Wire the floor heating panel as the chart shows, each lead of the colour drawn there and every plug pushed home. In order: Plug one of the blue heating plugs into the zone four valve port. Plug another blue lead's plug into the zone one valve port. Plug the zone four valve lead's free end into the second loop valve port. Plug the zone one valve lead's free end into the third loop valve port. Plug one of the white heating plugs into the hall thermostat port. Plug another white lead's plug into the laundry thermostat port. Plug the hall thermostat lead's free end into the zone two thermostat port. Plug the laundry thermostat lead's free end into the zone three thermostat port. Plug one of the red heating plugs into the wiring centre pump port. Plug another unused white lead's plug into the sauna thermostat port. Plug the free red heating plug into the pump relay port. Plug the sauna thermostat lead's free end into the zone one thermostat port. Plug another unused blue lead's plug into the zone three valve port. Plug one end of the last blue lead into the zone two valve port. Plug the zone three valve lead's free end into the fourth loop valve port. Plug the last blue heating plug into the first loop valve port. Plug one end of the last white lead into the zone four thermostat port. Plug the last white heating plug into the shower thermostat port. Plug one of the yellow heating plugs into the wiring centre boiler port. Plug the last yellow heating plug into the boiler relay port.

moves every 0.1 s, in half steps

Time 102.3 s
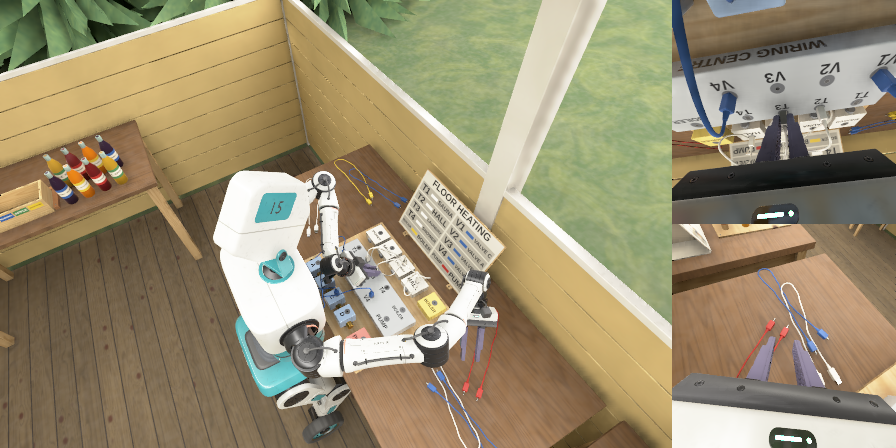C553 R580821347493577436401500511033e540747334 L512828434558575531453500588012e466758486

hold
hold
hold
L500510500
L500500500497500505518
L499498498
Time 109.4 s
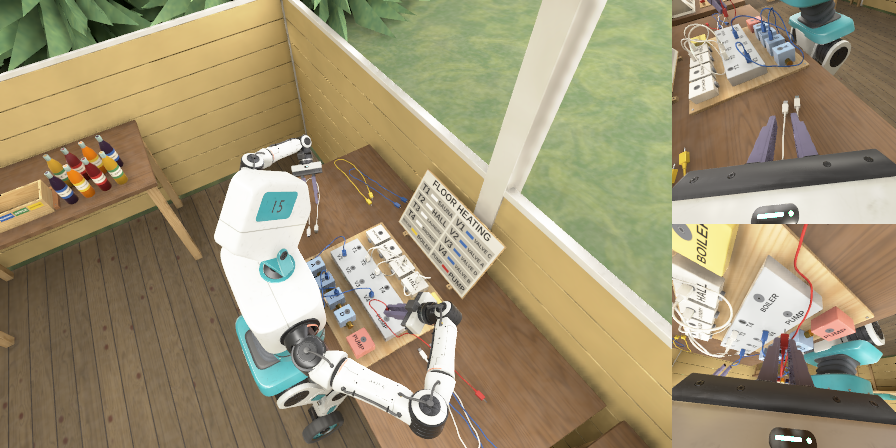C553 R518815388440571538446500416015e531747294 L447824519511564424401500486027e397756514

R500532500
R502520499
R500510500
hold
hold
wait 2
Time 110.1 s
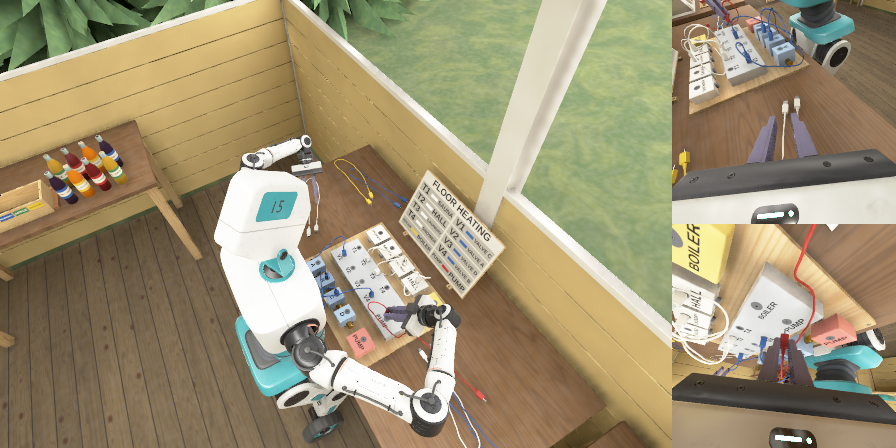C553 R518819388440571538447500415015e532749295 L447824519511564424401500486027e397756514

R502506499
R500512500
R499518498
R499522498
R500520500
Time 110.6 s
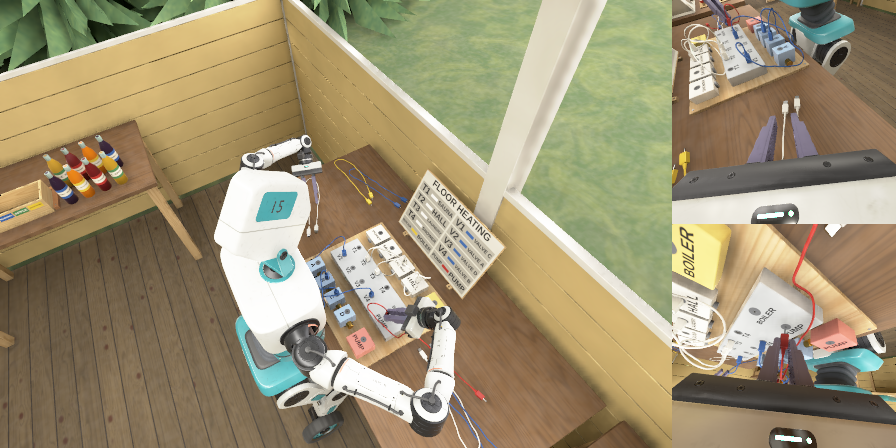C553 R518823388440571538447500415015e532751296 L447824519511564424401500486027e397756514

R501514502
R500510500
R502510499
hold
hold
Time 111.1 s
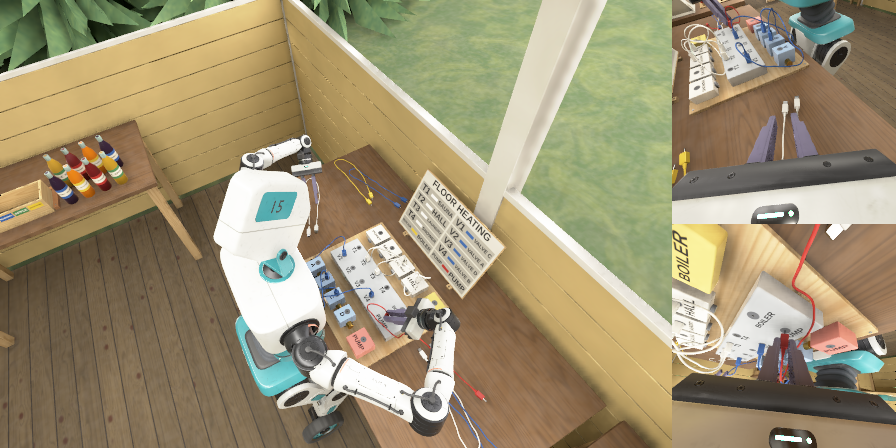C553 R518825388440570538447500415015e533752296 L447824519511564424401500486027e397756514

R502510501
R502514501
R500518500
R500520500499500498500
R500524500
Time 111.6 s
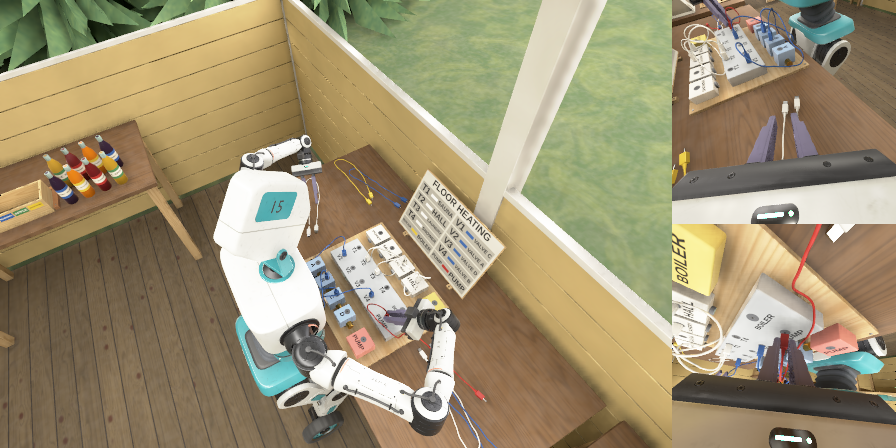C553 R518826388439570538447500415015e533752296 L447823519511564424401501486027e397756514

R500528500
R500532500
R500530500
hold
hold
hold
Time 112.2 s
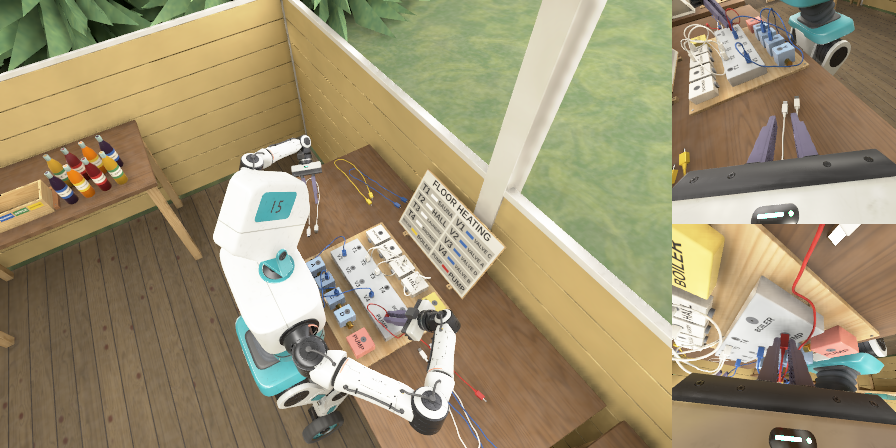C553 R518827388439569538447500415015e533753297 L447824519511564424401501486027e397756514

R500512500
R500502500497500495515
R500500500
hold
hold
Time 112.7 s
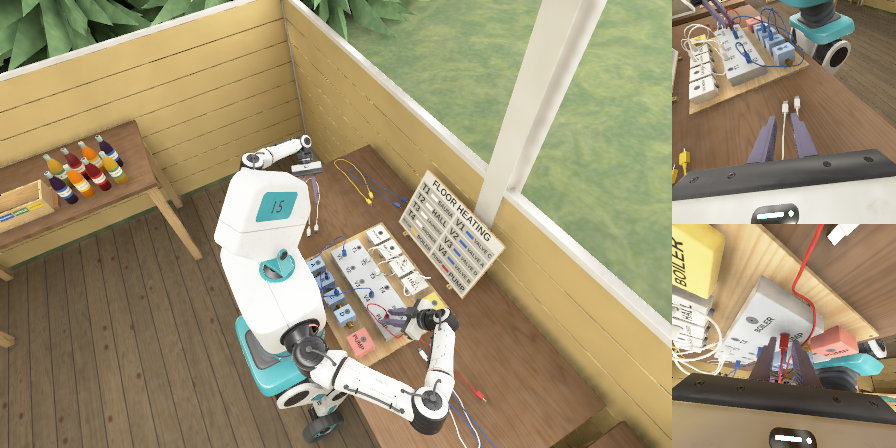C553 R518827388440571537447500415030e533753297 L447824519511564424401500486027e397757514

hold
hold
R502498499 L499502498500500500503
R505490497 L501508487
R511480493 L504518474500498500500
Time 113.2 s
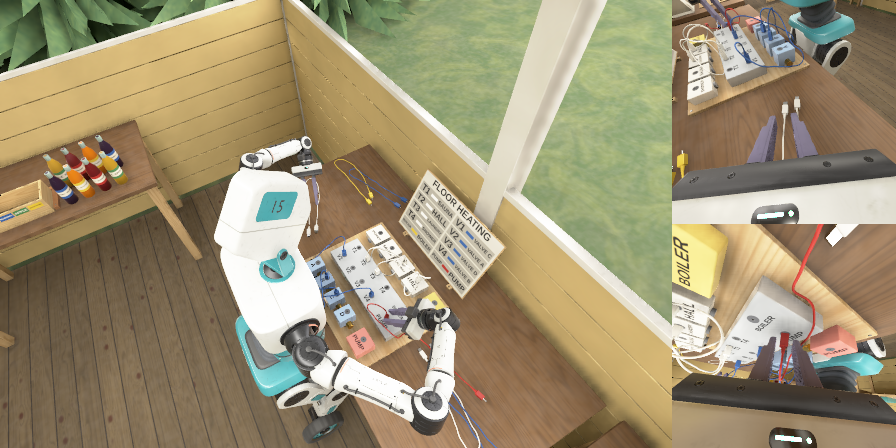C553 R519825387440571537447500415030e533752296 L447825517511564424401500486027e396756513

R519458487 L506534453
R527436483 L508546436500496500500
R534416479e490466484 L506550434
R543404474498502499500e488460485 L506548445500496500500e483502496
R555408465490508494500 L505542464
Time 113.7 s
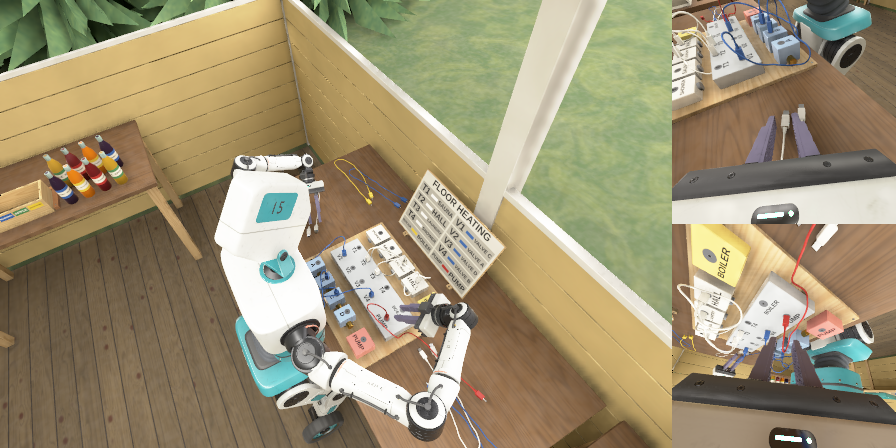C553 R528804381442572537445500416030e530745292 L449837502513564424401500483030e389757512

R568424458483516490500 L503532481
R586444449475524484500 L502524491
R599460443471528476500 L501516496500500500470
R606470440471532475500
R606474438471536475500
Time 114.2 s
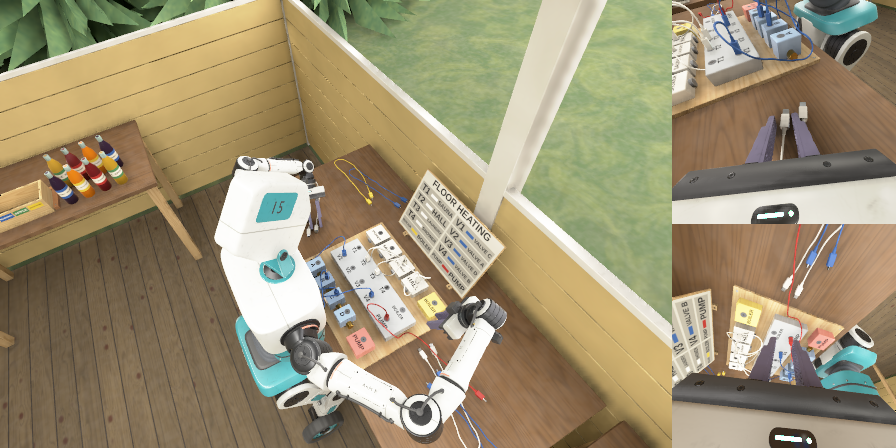C553 R554791366467589530425494434030e527736289 L450842500513564424401500483029e390759512

R599478442475534474500e492470500 L500502500
R585480451479530476500
R561486466487522483500
R540494479493514487500
R520498491
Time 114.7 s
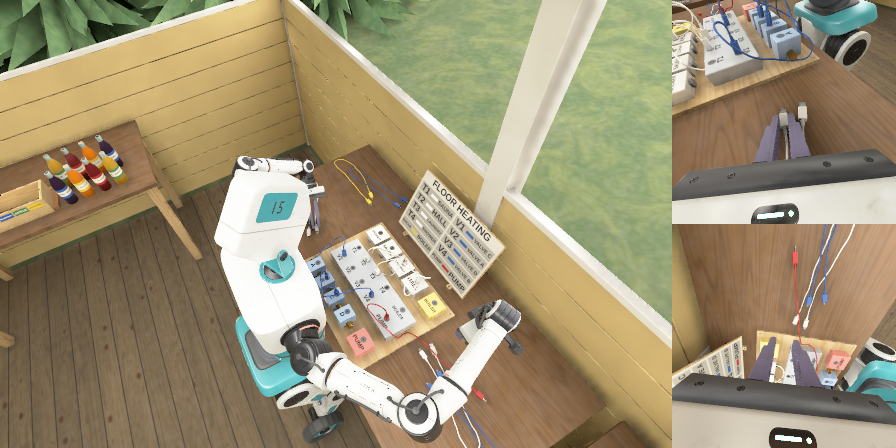C553 R572787356488597523412500453030e526731289 L450842500513564424401500483015e390759512

R506498498498502499500
R500500500
hold
hold
hold
R501510496494498493500 L502492499502500499500
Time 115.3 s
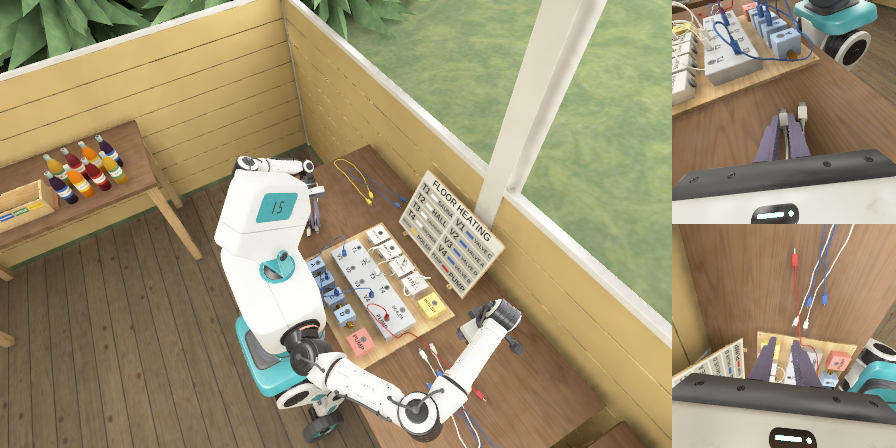C553 R572786356488597522412500453030e526731290 L450842500513564424401500483015e390759512

R501522489488494485500 L502482499
R499540480477488475500 L502464499502504493500
R501556471466484465500 L506450498503510487500
R501572465456482458500 L513434495505518478500
R502580458449480453500 L518422491508526467500
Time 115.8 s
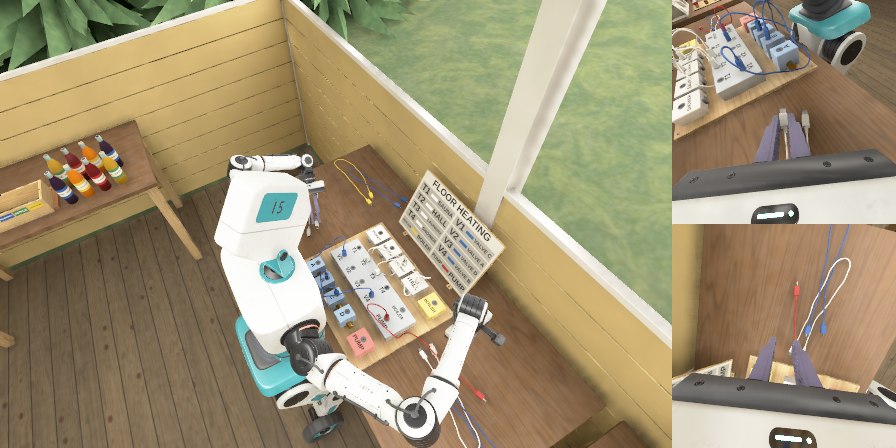C553 R572799349514599496419509442030e525732287 L451830499514565425401511491015e385756511

R503582456442478453500 L522418488512534458500
R504580458441480455500e535518547 L528418487516540450500
R503572464447484462500e542538557 L533420485517544446500
R503562470455486468500e540544560 L541426481517546444500
R503544479467490477500 L552440476517546446500
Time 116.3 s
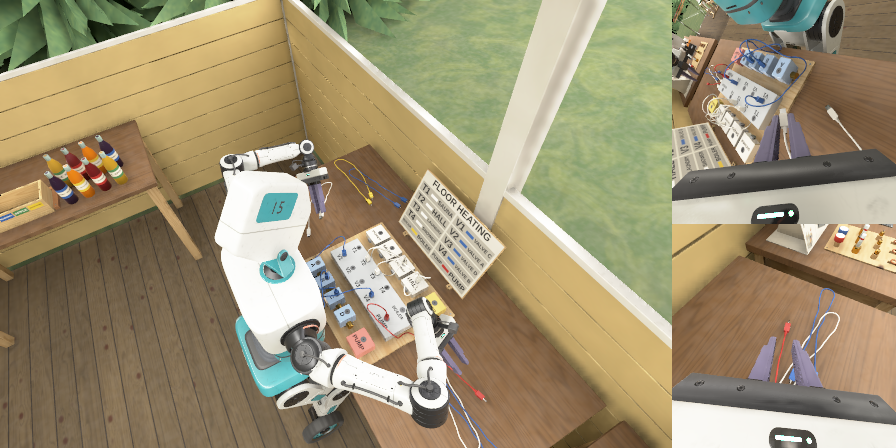C553 R573820339553573457434503425030e533739300 L460808495518569430421553532015e381752510

R503526487480494485500 L565454471518546448500
R502512493490498492500 L580470465519548447500
L590484458519548447500
L600494454519548447500
Re499500496 L605498452519550447500e579494511
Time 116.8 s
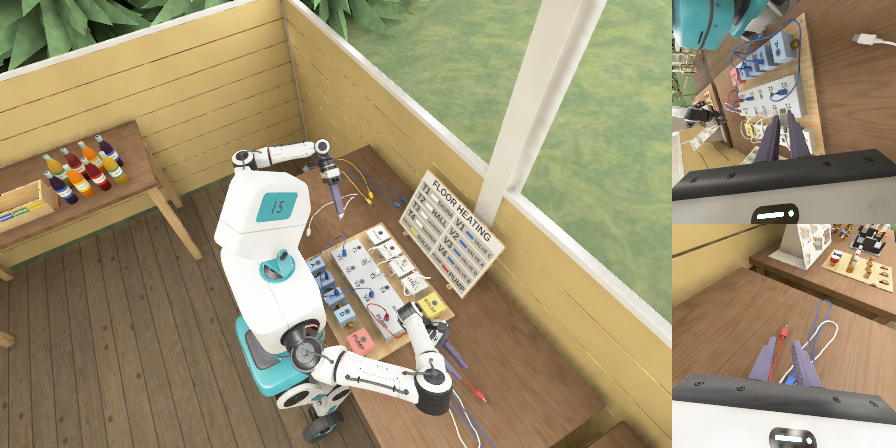C553 R573824337560564452436501423030e536742305 L483801485522572434478569568015e394752513

L609500451522550449500
L609502451522548449500
L607504452522548449500
L606502454522548451500
L597508459524550450500e581506485
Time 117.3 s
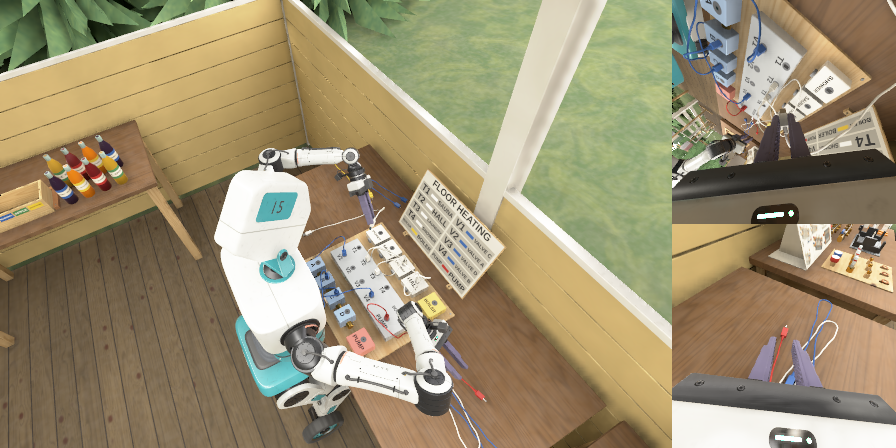C553 R573824337559564452436501423030e536742305 L512801472525574438544548576015e420752513

L584518464525550452500e570510482
L563530473523546455500e552518485
L545542482521542460500e532522488
L527554491519534468500e514526492
L512562497514526476500e507524496
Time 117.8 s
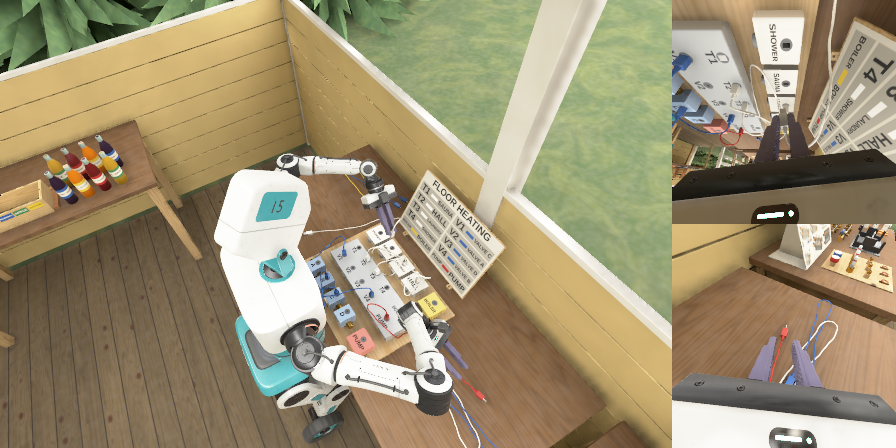C553 R573824337560564452436501423030e536742305 L528811465529576442584509554015e434757509

L502558499509516485500e499524498
L500546500504508493500
L500530500
L500520500
hold
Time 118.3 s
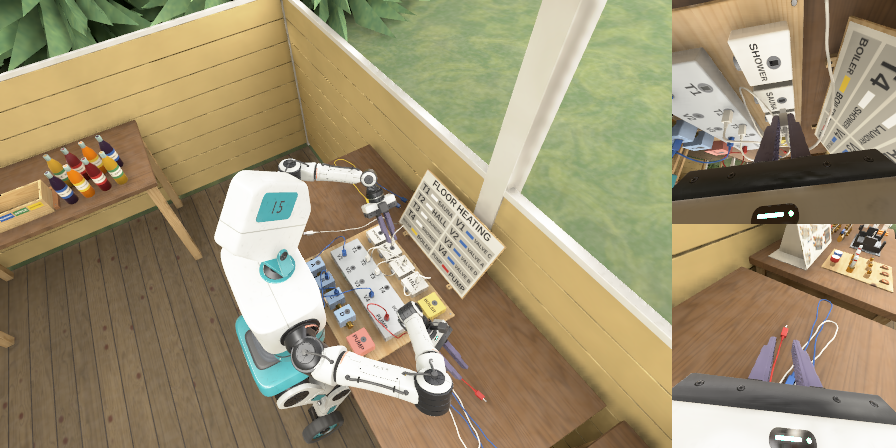C553 R573824337559564452436501423030e536742305 L529822465530576443589500547015e434762509

hold
L498500501
hold
hold
hold
L501506502
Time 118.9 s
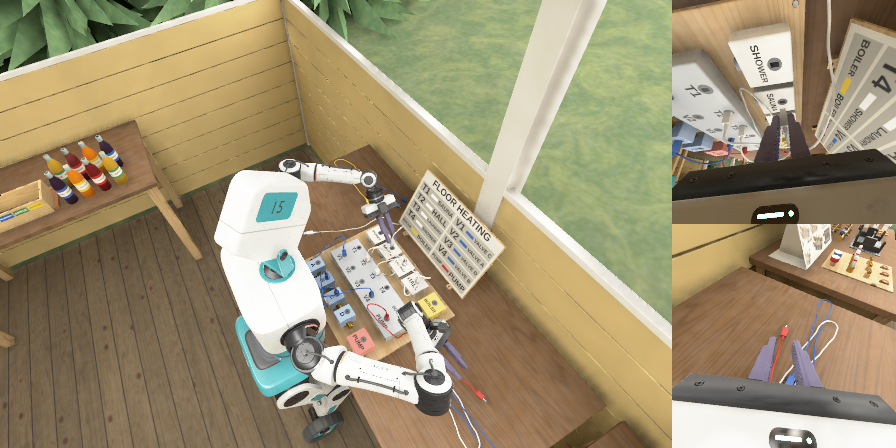C553 R573824337559564452436501423030e536742305 L529822465530577443588500547015e434762509

L501514502
L500520500
L500522500
L500520500
L500514500
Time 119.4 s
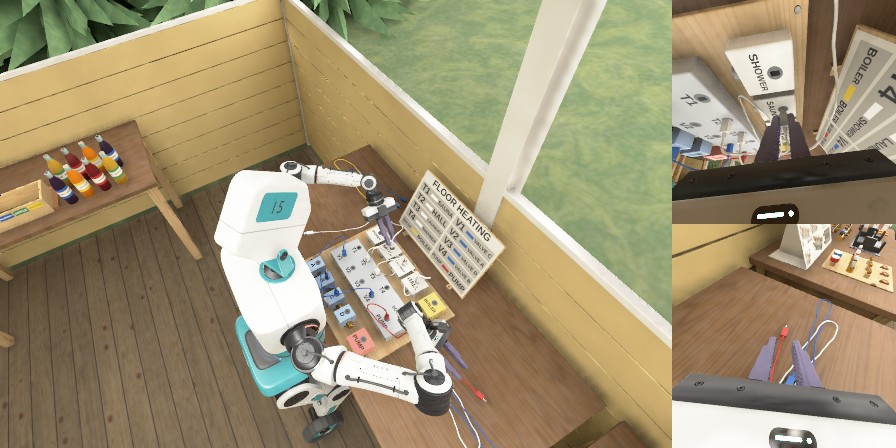C553 R573824337559564452436501423030e536742305 L529827465530576443588500547015e434765508

L500510500
L498512501
L498512501
hold
hold
L498514501
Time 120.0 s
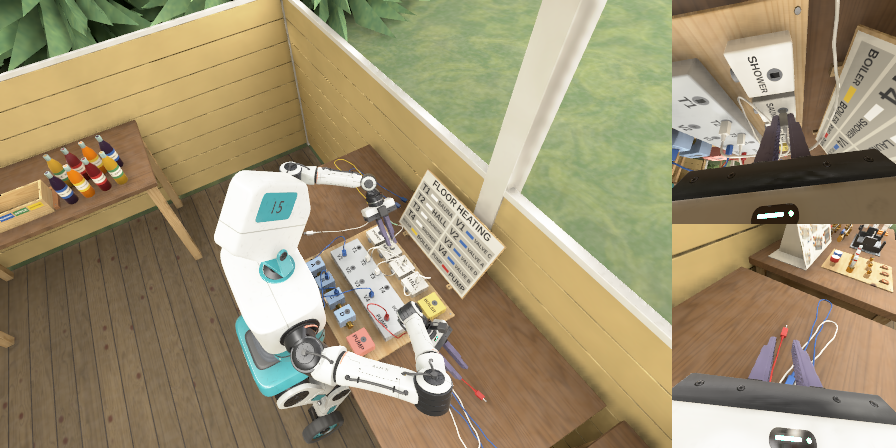C553 R573824337560564452436501423030e536742305 L529828465531576443588500547015e434765508

R500500500 L498518501
L498524501
L498526501
L498530501
L498532501
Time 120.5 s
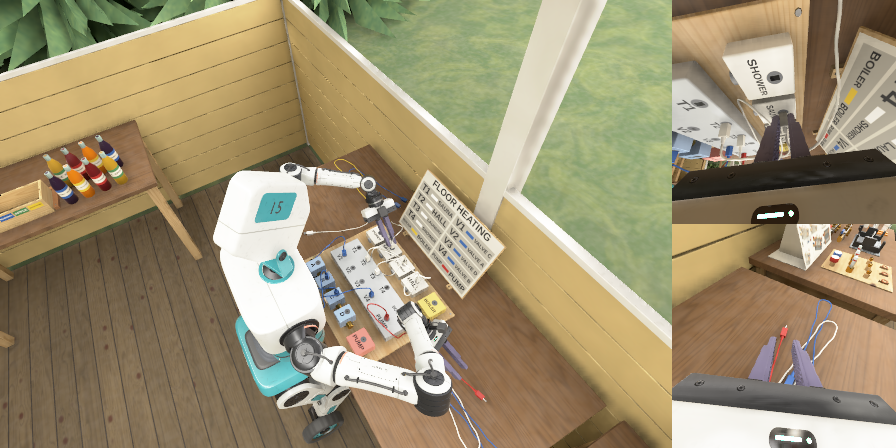C553 R573823337560564452436501423030e536742305 L529829465531575442588499547015e434766508

hold
hold
hold
hold
L500510500
